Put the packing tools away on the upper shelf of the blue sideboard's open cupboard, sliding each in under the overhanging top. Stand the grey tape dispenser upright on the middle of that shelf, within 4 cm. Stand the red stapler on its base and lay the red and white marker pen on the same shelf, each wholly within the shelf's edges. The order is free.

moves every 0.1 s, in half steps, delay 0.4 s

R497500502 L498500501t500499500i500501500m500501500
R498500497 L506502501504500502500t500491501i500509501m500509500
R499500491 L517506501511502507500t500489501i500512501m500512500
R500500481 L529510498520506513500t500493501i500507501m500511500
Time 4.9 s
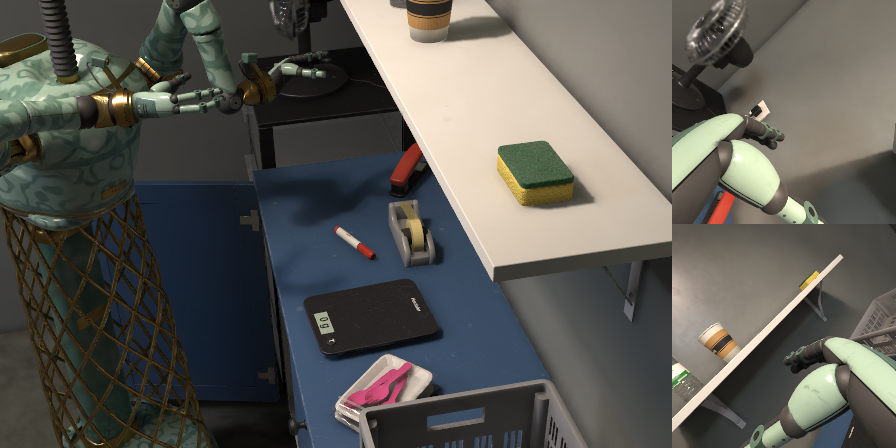C534 R439665605577494563563499422080t513490603i518589604m503590605e360655556 L488687670600491498497493400081t513510603i518411604m503411605e429641651

R503500470 L538512500525508517500t500495500i500504500m500505500
R504500457 L540514501529508520500t500496500i500502500m500501500
R506500449 L536514501530510519500t500489500i500507500m500501500
R508500441 L530514503528512518500t500497500i500501500m500502500
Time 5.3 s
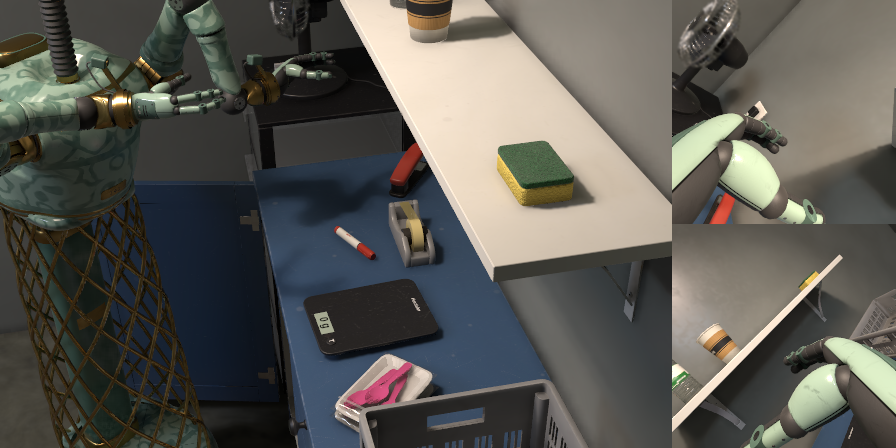C534 R439665603578494563563499422080t513490603i518589604m503590605e359656554 L492688669600497495495501400067t513501605i518422606m503421605e431642650

R508498434 L526514505528512518500t500502500i500499500m500501500
R507498432 L525514506528512518500
R507500432 L523514507528512518500t500503500
R509500435 L519514507528512518500
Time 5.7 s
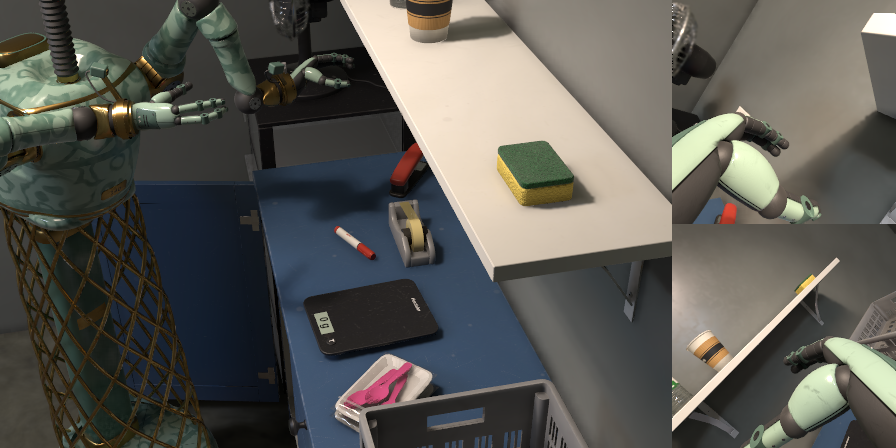C534 R442666592577494563563499422080t513490603i518589604m503590605e352661550 L501692669599513489486521403056t513493605i518426606m504423605e435644650

R510500440 L515516509528514518500
R508500448 L514516510528514518500
R504498457 L512516511528514518500
R502498468 L512516511528514518500
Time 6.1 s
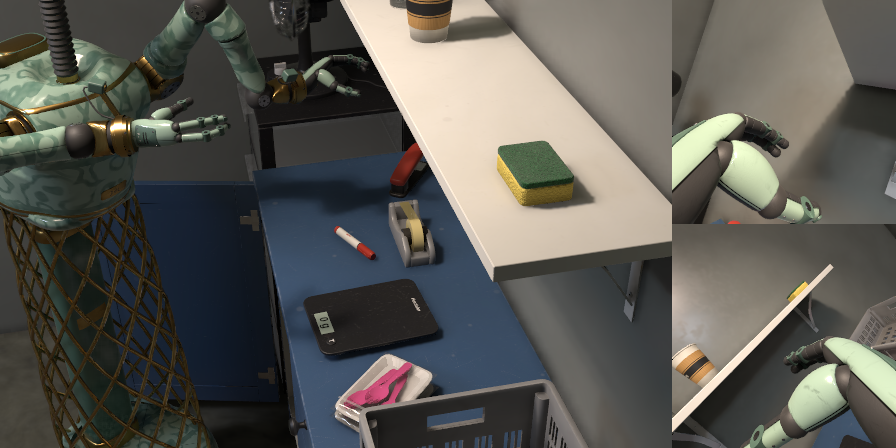C534 R444665577577494563563499423080t513490603i518589604m503590605e346667547 L506696670594530485474538411061t513498605i518424606m504424605e437646651

R500498481 L510516513528514518500
R499500491 L509518515528516518500
R499500498 L508520516527516516500
L505520516527516516500
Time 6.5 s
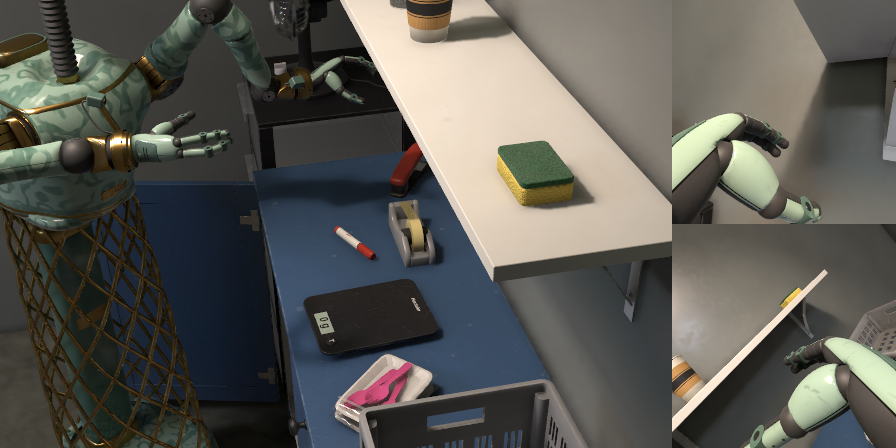C534 R446665567577494563563499422080t513490603i518589604m503590605e344670546 L510700672587546483458551425061t513498605i518424606m504424605e439647652

L505520516528516515500
L506520517528516515500
L506522517527516516500
L504524518527516516500
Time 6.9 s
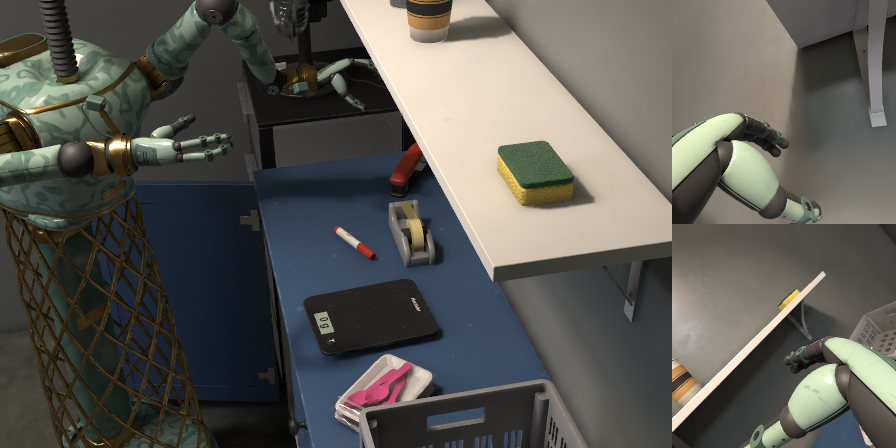C534 R446665566578494563563499422080t513490603i518589604m503590605e344670546 L512705675578560484443558442061t513498605i518424606m504424605e442648654

L504524518527516514500
L504526518527518514500
L504528518527518516500
L504530521527518516500
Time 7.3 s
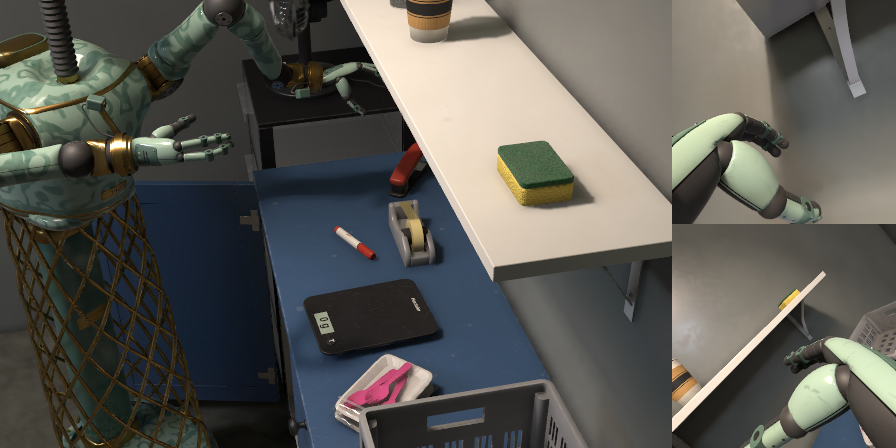C534 R446665566578494563563499422080t513490603i518589604m503590605e344670546 L513710679568572489430561463061t513498605i518424606m504424605e445650656

L505530523527518514500
L506532522527518514500
L508536521526518515500
L509540523526520515500
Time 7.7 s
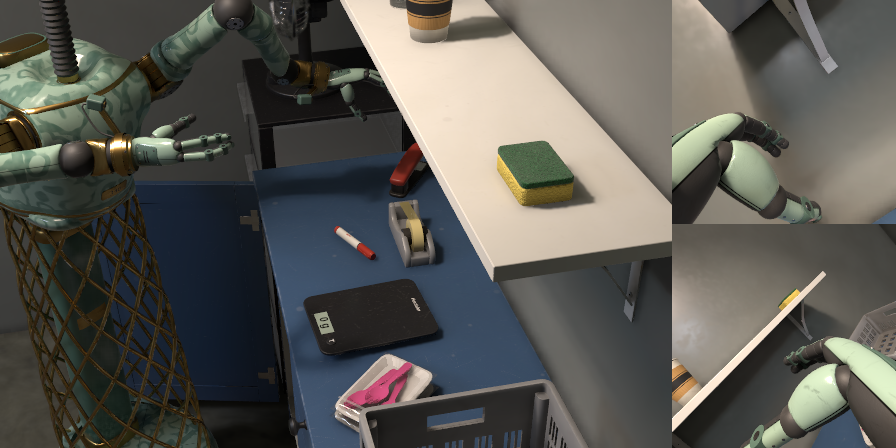C534 R446665566578494563563499422080t513490603i518589604m503590605e344670546 L514717683558581496419557486061t513498605i518424606m504424605e449653659

L512542523526520515500
L515544524526520515500e525544506
L515550524526518515500
L519558526526518515500
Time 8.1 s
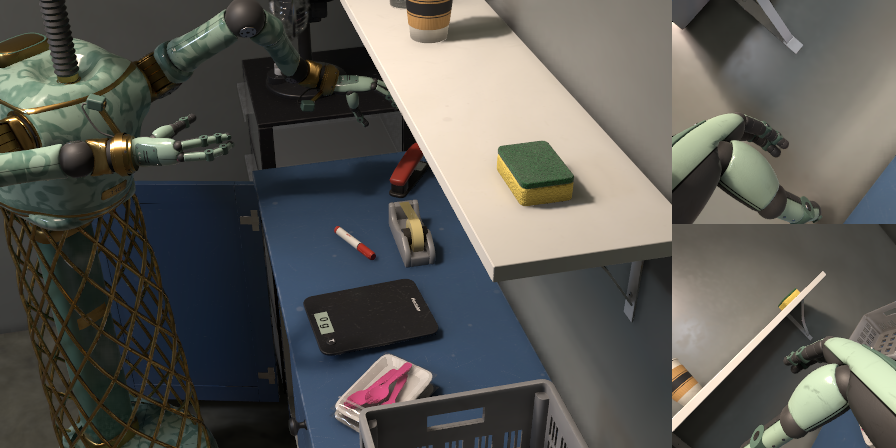C534 R446665566578494563563499422080t513490603i518589604m503590605e344670546 L516725688549587505413548509061t513498605i518424606m504424605e454659662

L525568525527520514500
L525568525525518513500
L521558522521512511500
L511538514515508505500
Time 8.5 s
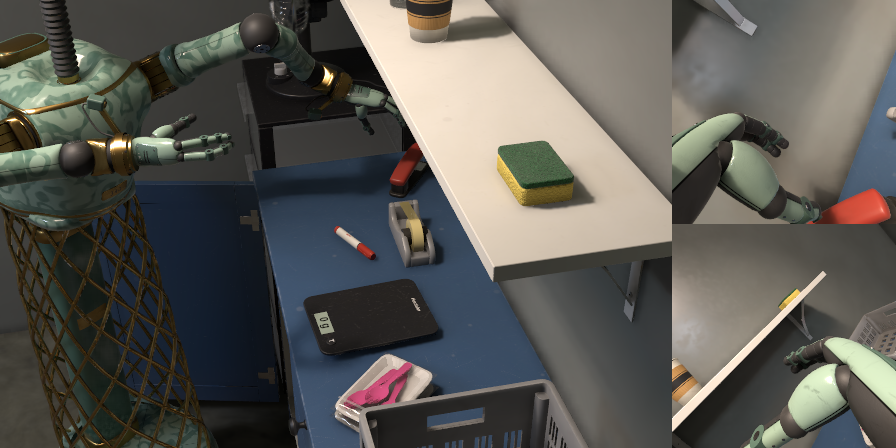C534 R446665566578494563563499422080t513490603i518589604m503590605e344670546 L521737694540590516411534530061t513498605i518424606m504424605e459669665

hold
L497500499
hold
hold
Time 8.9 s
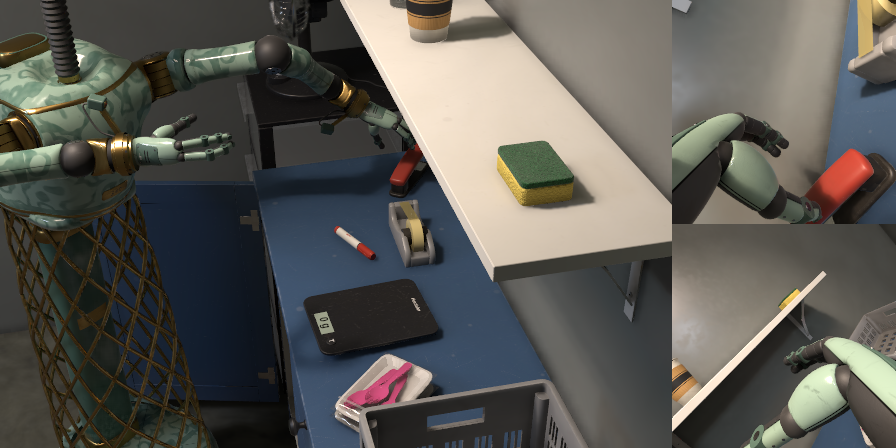C534 R446665566578494563563499422080t513490603i518589604m503590605e344670546 L526750699535590526413521544061t513498605i518424606m504424605e463681668

hold
hold
R494498501 L496498500
L493498500
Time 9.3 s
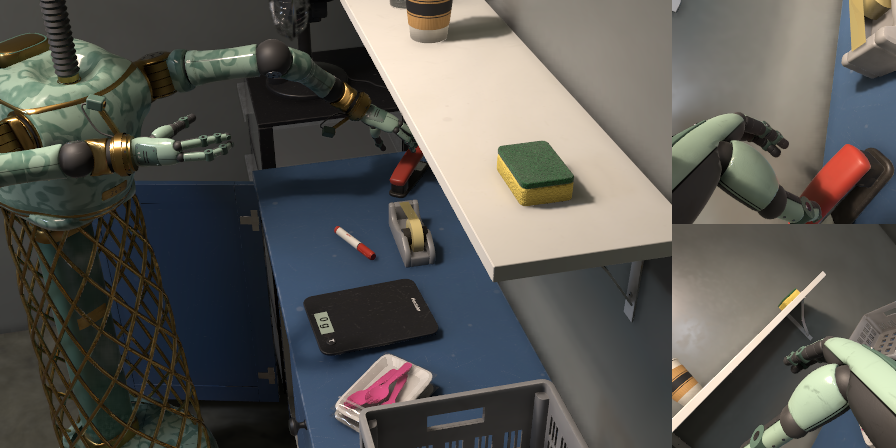C534 R446665566578494563563499422080t513490603i518589604m503590605e344670546 L526750699535590526413521544061t513498605i518424606m504424605e463681669

hold
hold
hold
L508526505502500499500t500496500i500504500m500504500
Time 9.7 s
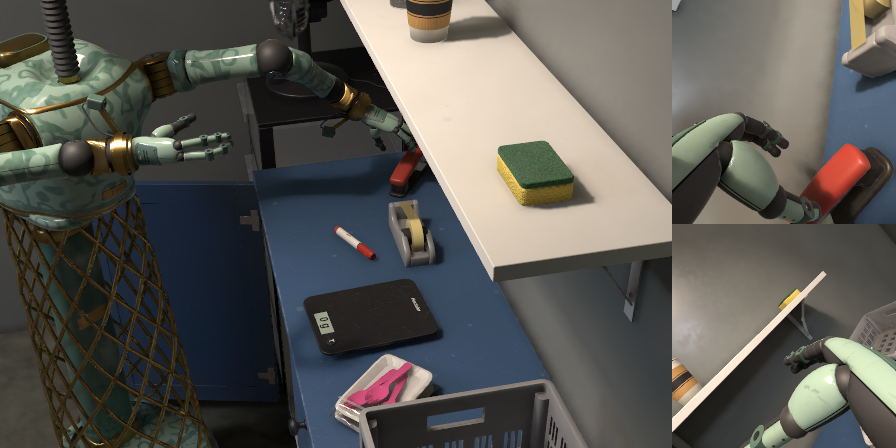C534 R446665566578494563563499422080t513490603i518589604m503590605e344670546 L525750699535590526413521544061t513498605i518424606m504424605e463681668

L518554510503500498500
L521564515503500498500t500496500i500504500
L516556518502498496500t500494500i500503500m500502500
R496500500 L508542516t500499500i500501500m500501500
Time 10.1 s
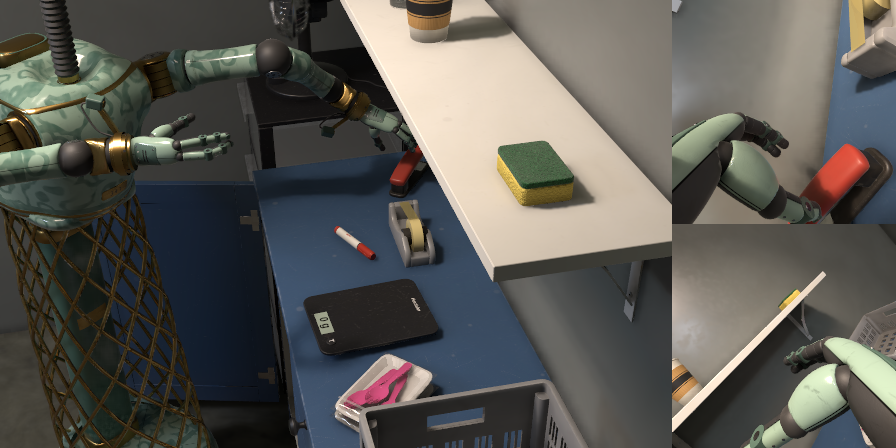C534 R446665566578494563563499422080t513490603i518589604m503590605e344670546 L526752699536590527413521544060t513497605i518424606m504424605e463684669

L501526513501498497500t500495500i500503500m500503500
L497510507t500502500i500499500m499500500
Li500499500m500499500
L496498498502500499500m500499500
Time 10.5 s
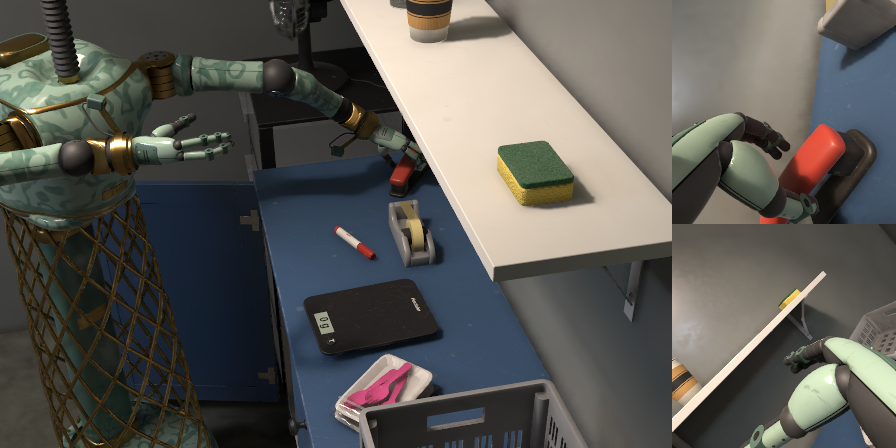C534 R446665566578494563563499422080t513490603i518589604m503590605e344670546 L531765703537589528413522544051t513492605i518429606m504428605e463697675

Lt500501500
hold
hold
hold
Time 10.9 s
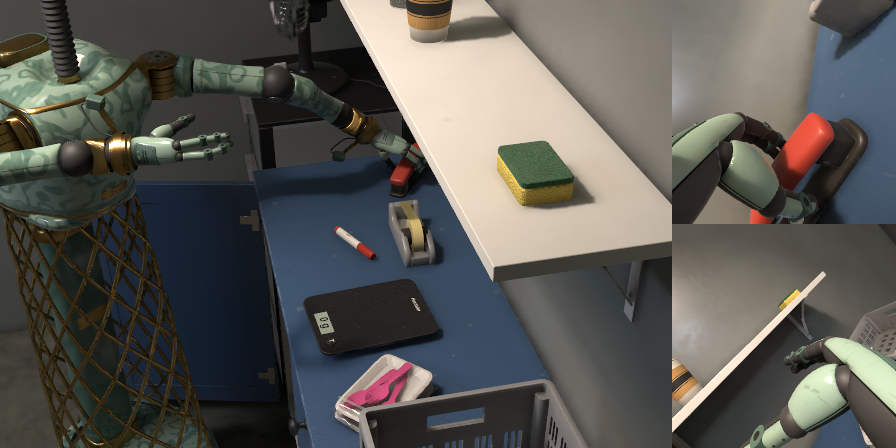C534 R446665566578494563563499422080t513490603i518589604m503590605e344670546 L531766704537588529413523543052t513493605i518428606m503428605e463699676

L494496499
hold
hold
hold
L496502500t500492500i500507500m500508500
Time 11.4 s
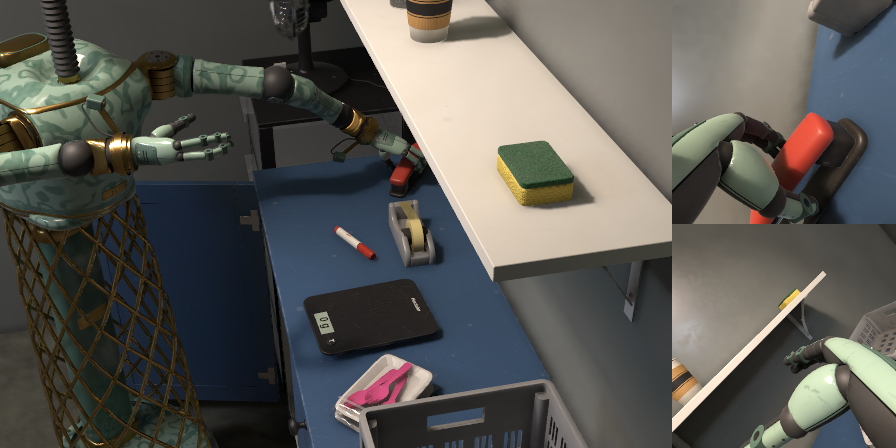C534 R446665566578494563563499422080t513490603i518589604m503590605e344670546 L531766704537588530413523543052t513493605i518428606m503428605e463698676

L496504500t500489500i500511500m500512500
Lt500489500i500511500m500512500
Lt500490500i500511500m500505500
Lt500496500i500506500m500498500
Lt500500499i500502499m500502499
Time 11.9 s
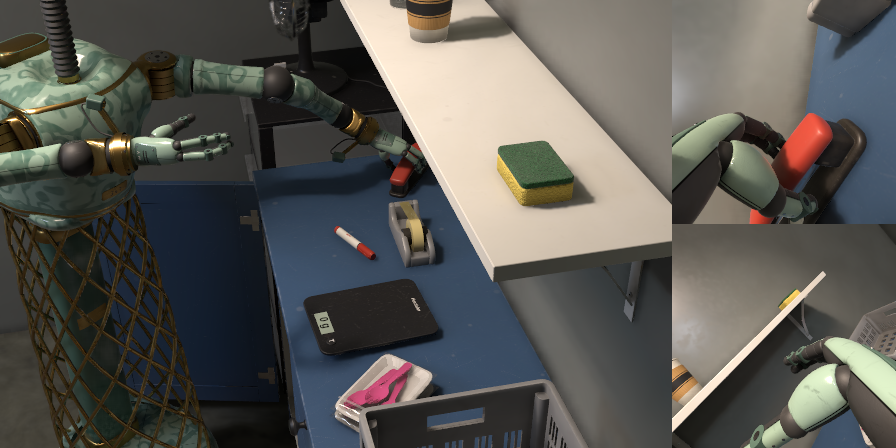C534 R446665566578494563563499422080t513490603i518589604m503590605e344670546 L531767704537588530413523543041t513488605i518434606m503434605e463699676

Lt501491498i500507498m500507498
Lt502480494i499514496m500510497
Lt502474491i499517494m500510497
L494494499i499516495
L496472498i500517495m501510497
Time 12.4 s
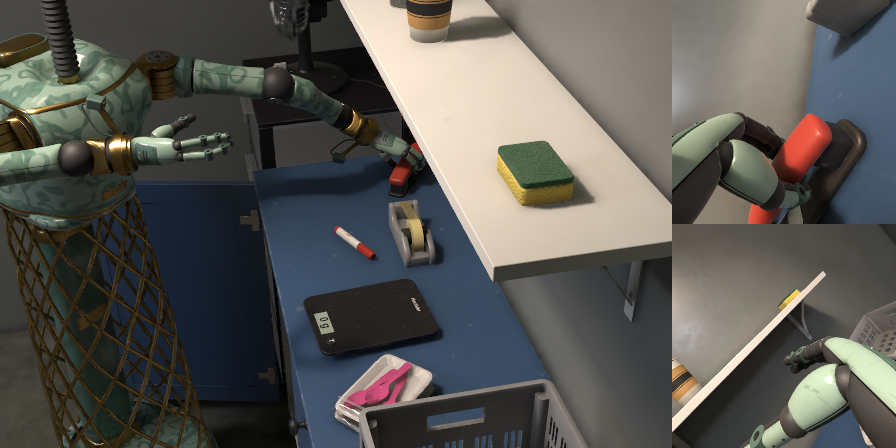C534 R446665566578494563563499422080t513490603i518589604m503590605e344670546 L531767704537588530413523543030t513482605i518441606m503438605e463699676

L492448498m501511497
L466438498
L434442496498500501500
L409468493497498499500t501478493i498516495e497456462
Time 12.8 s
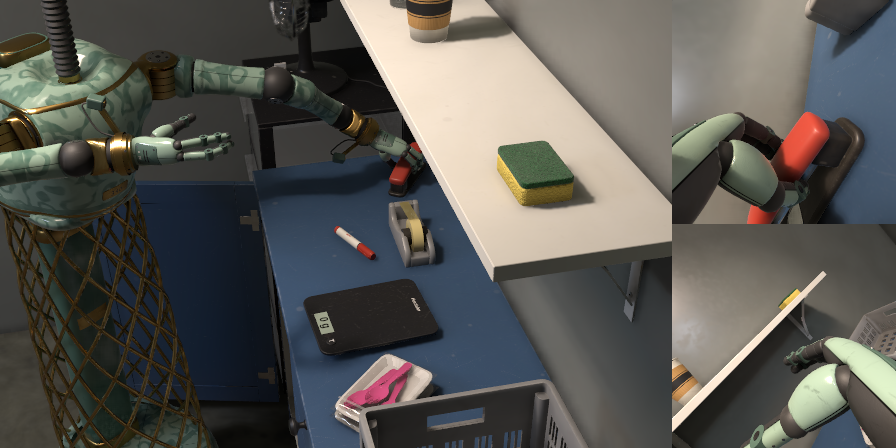C534 R446665566578494563563499422080t513490603i518589604m503590605e344670546 L531766704537588530413523543024t514478603i517443605m503440605e463697675

L397496489
L395514483499494498500t500480494i499515495m500510497
L399522473499488498500
L403524461501482497500t500481494i500514495m500509497
